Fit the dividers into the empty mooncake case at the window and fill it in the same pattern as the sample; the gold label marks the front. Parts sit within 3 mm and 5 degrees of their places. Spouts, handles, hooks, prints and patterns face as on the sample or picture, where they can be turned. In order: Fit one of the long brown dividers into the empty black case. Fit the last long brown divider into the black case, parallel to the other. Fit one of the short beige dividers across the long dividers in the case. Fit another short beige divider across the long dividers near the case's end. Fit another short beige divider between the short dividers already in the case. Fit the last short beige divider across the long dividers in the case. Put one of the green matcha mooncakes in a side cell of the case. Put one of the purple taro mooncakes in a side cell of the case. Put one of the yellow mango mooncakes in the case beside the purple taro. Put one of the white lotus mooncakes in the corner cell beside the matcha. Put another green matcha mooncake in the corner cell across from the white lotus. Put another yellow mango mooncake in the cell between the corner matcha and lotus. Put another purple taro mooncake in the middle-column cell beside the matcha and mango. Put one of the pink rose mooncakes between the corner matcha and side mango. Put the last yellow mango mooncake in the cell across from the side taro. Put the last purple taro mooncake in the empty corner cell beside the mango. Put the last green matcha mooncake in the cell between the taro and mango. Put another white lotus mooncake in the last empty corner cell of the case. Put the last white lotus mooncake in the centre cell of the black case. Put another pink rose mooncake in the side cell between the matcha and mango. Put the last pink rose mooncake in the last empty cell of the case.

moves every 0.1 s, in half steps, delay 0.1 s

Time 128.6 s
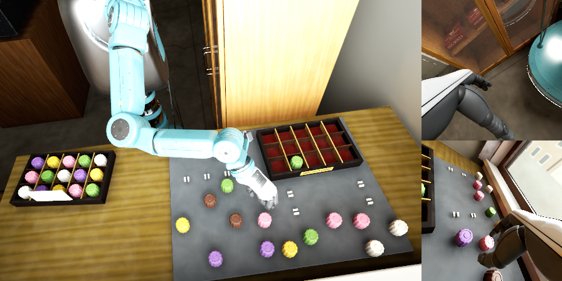C554 R521685323499600499574500432027t515517624i515576625m506544574e433642362 L389787565468594490411466471096t515512623i521394624m504394625e364665556

R423500416500510500500
R424502418501510498500
R425502420501508498500
R428508426500508500500
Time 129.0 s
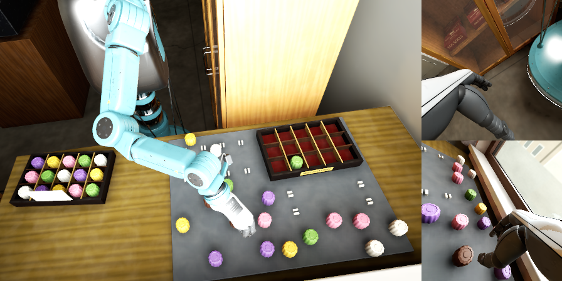C554 R504685305500600500569500427027t515517624i515576625m506544574e426640362 L389787565468594490411466471096t515512623i521394624m504394625e364665556

R438516433500508500500
R455522451500508500500
R471524468
R488516486
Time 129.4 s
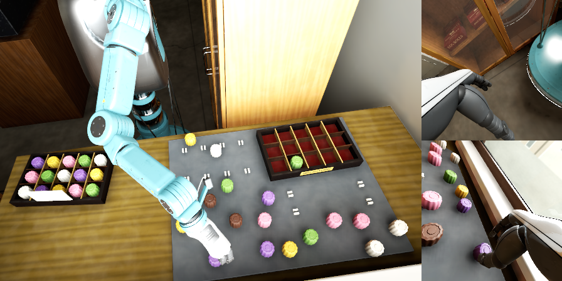C554 R493688293500600501565500424027t515517624i515576625m506544574e425639361 L389787565468594490411466471096t515512623i521394624m504394625e364665556

hold
hold
R500500500
R500502500t500499500i500501500
